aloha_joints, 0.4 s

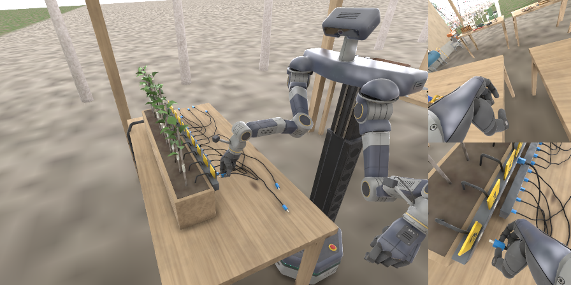R joints -50 68 65 56 -65 -81 103, 623 8 149, 33 49 -81, -1 -85 -52, 3, tips 18 33 106, 19 58 107, 6 45 63, -10 43 56, -22 42 51. L joints 63 44 -4 85 38 -102 -17, 424 541 222, 10 -28 -96, -94 -34 0, 15, tips 17 -26 107, 17 -68 107, 6 -44 74, -10 -40 66, -22 -39 60. Torso joints 688. Base. Camera 948 721 854, -31 -78 -55, -92 39 -5
[1.097, 0.760, -0.076, 1.475, 0.667, -1.772, -0.288, 0.16, 0.017, -0.026, 0.107, 0.017, -0.068, 0.107, 0.006, -0.044, 0.074, -0.010, -0.040, 0.066, -0.022, -0.039, 0.060, -0.880, 1.183, 1.129, 0.974, -1.134, -1.422, 1.801, 0.03, 0.018, 0.033, 0.106, 0.019, 0.058, 0.107, 0.006, 0.045, 0.063, -0.010, 0.043, 0.056, -0.022, 0.042, 0.051, 0.688, 0.000, 0.000, 0.000]

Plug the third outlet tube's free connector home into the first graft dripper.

[1.097, 0.760, -0.076, 1.475, 0.667, -1.773, -0.289, 0.16, 0.017, -0.025, 0.107, 0.017, -0.068, 0.107, 0.006, -0.044, 0.074, -0.010, -0.040, 0.065, -0.021, -0.039, 0.059, -0.821, 1.199, 1.101, 0.882, -1.132, -1.371, 1.787, 0.00, 0.018, 0.036, 0.104, 0.020, 0.053, 0.104, 0.006, 0.044, 0.063, -0.010, 0.043, 0.056, -0.022, 0.042, 0.051, 0.688, 0.000, 0.000, 0.000]
